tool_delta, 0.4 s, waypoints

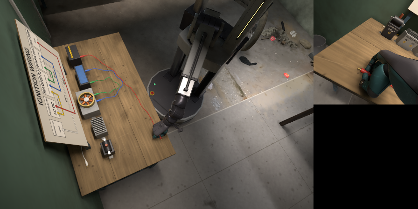R 186 1203 314, 15 98 -16, -91 7 -40, 0, tips 18 38 104, 19 57 102, 7 33 76, -8 29 69, -16 30 60. Base. Camera 2019, 13 91 40, 99 -14 0

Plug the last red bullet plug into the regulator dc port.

R500499497500500500500t502517488i503485491m500499495r500500494l500501498
